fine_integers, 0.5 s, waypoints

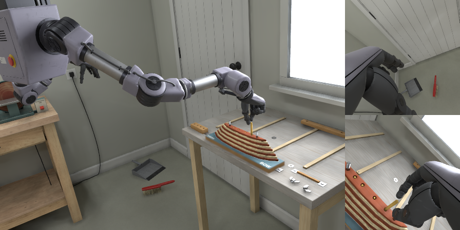R 526 -653 166, 2 1 -100, 100 -8 2, 9, tips 15 29 124, 22 63 126, 5 43 74, -11 40 66, -27 37 59. L 459 354 294, 1 0 -100, -100 1 -1, 96, tips 15 12 123, 26 -105 124, 5 -106 125, -16 -106 122, -39 -100 104. Base. Camera -502 -1165 661, 69 63 -36, 64 -76 -13
52633,-65294,16604,23085,21234,277,885,1497,2946,12446,2191,6346,12557,500,4316,7372,-1132,4017,6575,-2700,3740,5946,45949,35393,29378,-22006,22314,-56,9600,1503,1218,12302,2592,-10545,12443,500,-10621,12530,-1611,-10631,12169,-3933,-10020,10374,0,0,0

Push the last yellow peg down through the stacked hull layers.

51606,-65609,14553,23128,21273,173,922,1512,2986,12447,2235,6349,12557,500,4325,7335,-1151,4015,6586,-2726,3717,5943,45961,35371,29359,-22006,22315,-58,9600,1500,1199,12308,2592,-10544,12443,500,-10621,12530,-1612,-10634,12168,-3974,-10008,10377,-4,-2,0
